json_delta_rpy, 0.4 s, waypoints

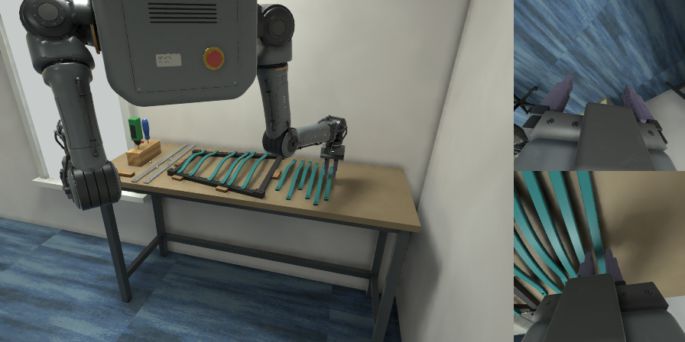R 228 -628 51, 0 0 -100, -62 -79 0, 23. L 259 294 133, 0 0 -100, 0 -100 0, 94. Base. Camera -804 135 641, 84 -34 -42, -38 -93 0

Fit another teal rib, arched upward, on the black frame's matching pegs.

{"right": {"position": {"x": 4.5, "y": -3.0, "z": -23.6}, "rotation": {"roll": -0.2, "pitch": -0.2, "yaw": 0.0}}, "left": {"position": {"x": -0.3, "y": 0.4, "z": 0.0}}, "base": {"forward": -0.1, "left": 0.0, "turn_left": 0.0}}
